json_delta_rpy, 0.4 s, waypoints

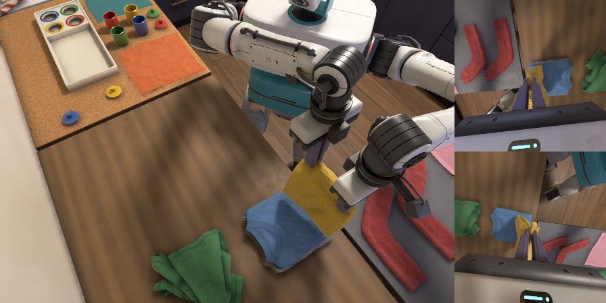R 417 127 216, -1 8 -100, -81 59 5, 9. L 485 220 191, -4 3 -100, 81 -59 -5, 9. Base. Camera 799 77 808, -48 -20 -86, -38 93 -1

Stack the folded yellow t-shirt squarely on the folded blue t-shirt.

{"right": {"position": {"x": -15.4, "y": 8.6, "z": -31.0}, "rotation": {"roll": 6.7, "pitch": 10.0, "yaw": 0.8}, "grip": 0.04}, "left": {"position": {"x": -14.3, "y": 9.2, "z": -29.2}, "rotation": {"roll": 6.8, "pitch": 9.5, "yaw": 0.4}, "grip": 0.04}, "base": {"forward": 0.0, "left": -0.1, "turn_left": 0.0}}
